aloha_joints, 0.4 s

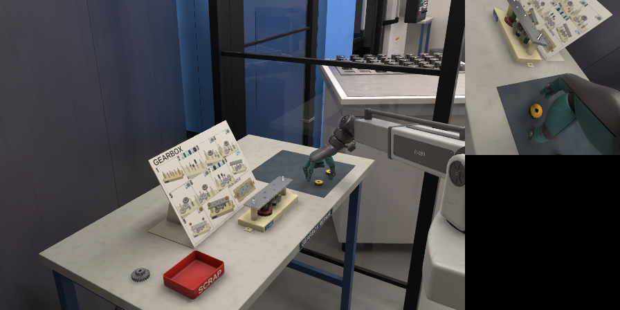R joints 45 79 221 38 -74 -88, 623 -408 36, 0 0 -100, 83 56 0, 70, tips 15 5 122, 24 90 123, 6 90 123, -8 32 78, -18 32 70. Torso joints 711. Base. Camera 22 999 778, 53 -75 -39, -82 -57 -3
[0.778, 1.377, 0.221, 0.657, -1.298, -1.528, 0.75, 0.015, 0.005, 0.122, 0.024, 0.090, 0.123, 0.006, 0.090, 0.123, -0.008, 0.032, 0.078, -0.018, 0.032, 0.070, 0.711, 0.000, 0.000, 0.000]

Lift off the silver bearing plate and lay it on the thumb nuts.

[0.770, 1.478, 0.206, 0.642, -1.364, -1.449, 0.76, 0.015, 0.005, 0.122, 0.024, 0.089, 0.123, 0.006, 0.090, 0.123, -0.008, 0.032, 0.078, -0.018, 0.033, 0.071, 0.711, 0.000, 0.000, 0.000]
